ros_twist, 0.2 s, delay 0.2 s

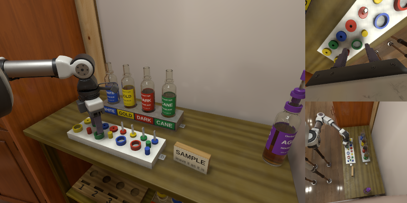R 548 105 78, 0 1 -100, -49 -87 -1, 53. Base. Camera 176 -319 457, 78 40 -48, 44 -90 -4

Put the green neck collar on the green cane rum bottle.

twist: {linear: {x: 0.000, y: 0.000, z: 0.000}, angular: {x: 0.00, y: 0.00, z: 0.00}}
gripper: {position: 0.053}
cmd_vel: {linear: {x: 0.000, y: 0.000}, angular: {z: 0.00}}
